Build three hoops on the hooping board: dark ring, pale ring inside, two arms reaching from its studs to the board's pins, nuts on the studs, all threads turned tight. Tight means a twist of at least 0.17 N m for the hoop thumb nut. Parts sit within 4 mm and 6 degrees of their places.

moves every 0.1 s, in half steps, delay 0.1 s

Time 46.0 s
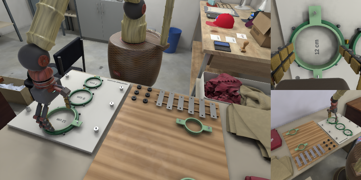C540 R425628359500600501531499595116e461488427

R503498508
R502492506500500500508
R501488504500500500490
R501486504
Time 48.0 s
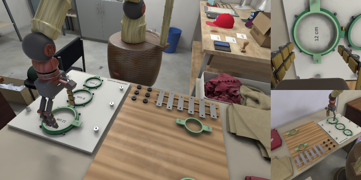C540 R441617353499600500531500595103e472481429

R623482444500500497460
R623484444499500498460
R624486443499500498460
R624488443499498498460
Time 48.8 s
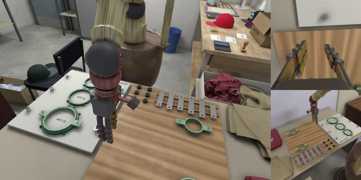C540 R491614329499600501531500595032e497487417

R623496444
R623498441
R624500443
R623502444
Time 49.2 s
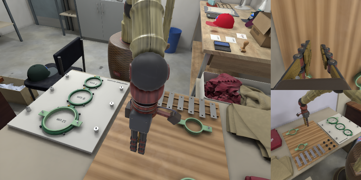C540 R513614318499600501531500595024e509495410

R623504444
R621508445
R614514448
R597522456
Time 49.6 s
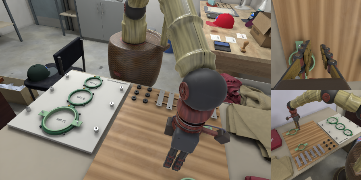C540 R538616306499600501531499595024e522511403

R563530471
R530534487
R506520501
R498504504
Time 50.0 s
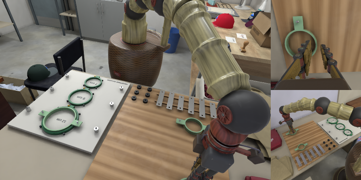C540 R550623301499600501531499595024e526522399

R498494504
hold
hold
hold
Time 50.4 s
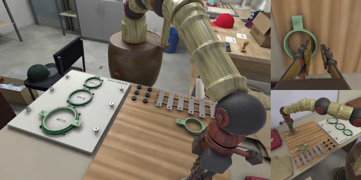C540 R550623301500600500531500595024e526522399

R500504503
R500512503
R500522503
R500522503
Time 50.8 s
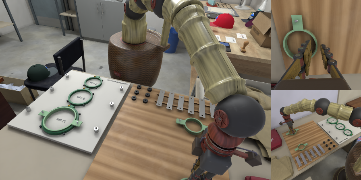C540 R550625300500600500531500595024e526524399

R498518504
R498510504
R498504504
hold
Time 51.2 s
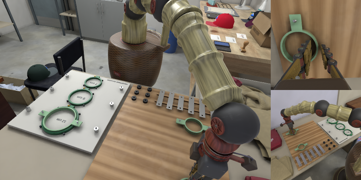C540 R550629300500600500531500595024e526526398

R499498506
hold
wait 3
R499494506
hold
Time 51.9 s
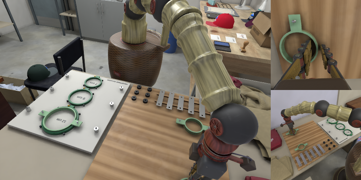C540 R549629301500600500531500595024e526526398

hold
hold
R499496506500500500476
hold
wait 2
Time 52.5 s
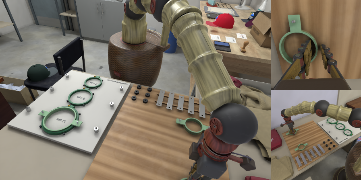C540 R549629301500600500531500595021e526525398

hold
hold
hold
hold
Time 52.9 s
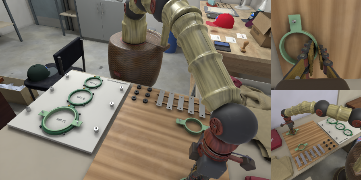C540 R549629301500600500531500595010e526525398

R500492503
R499474506
R493456510
R469444533
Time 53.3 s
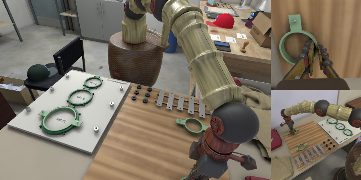C540 R549625301500600500531500595010e526522399

R444446559
R422454580
R412464590
R409476592
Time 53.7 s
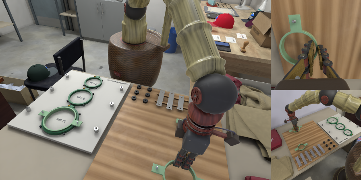C540 R535617315500600499531501595010e518500409

R409482592
R409484592
R409486595
R407488593
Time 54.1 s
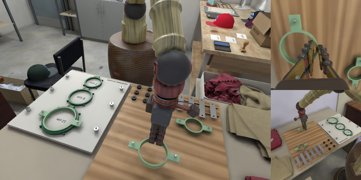C540 R517615333500600499531500595010e509485420

R407490593
R407492593
R407492593
R407494593
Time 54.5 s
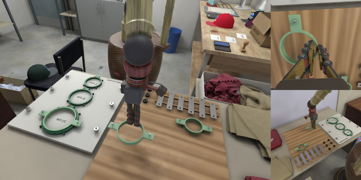C540 R496613353500600499531500595010e500474431

R407494593
R407496593
R406496592
R406498592
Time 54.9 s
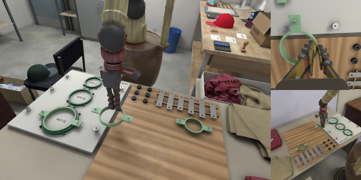C540 R480613369501600500531500595010e491468442

R407500593
R407502593
R407504593
R405506593
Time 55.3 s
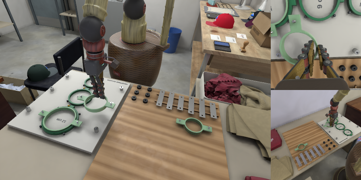C540 R461614387501600499531500595010e483464451

R407510593
R413514584
R426520575
R450528550
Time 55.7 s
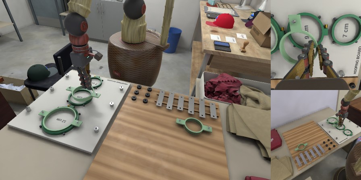C540 R444618404501600500531500595010e475463458

R475532523
R492524506
hold
hold
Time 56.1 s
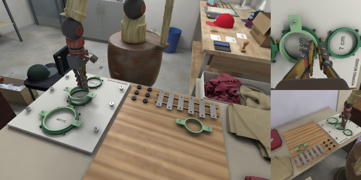C540 R441623407500600500531500595010e472466456

R500496503
hold
hold
hold
